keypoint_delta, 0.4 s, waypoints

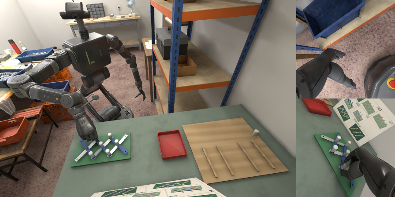R -312 585 400, 1 100 -3, 59 -3 -81, 14, tips 15 26 124, 15 68 126, 7 43 71, -10 41 64, -21 39 56. L -181 1125 1336, -51 84 -20, -84 -54 -12, 96, tips 15 12 123, 21 -106 124, 4 -106 125, -13 -107 122, -28 -104 102. Base. Camera 1472, -4 65 76, 100 6 0

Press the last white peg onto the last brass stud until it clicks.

R500488500502500496497500503t500499500i500500500m500500502r500500501l500500503 L500500500500500500500500500 B500500500
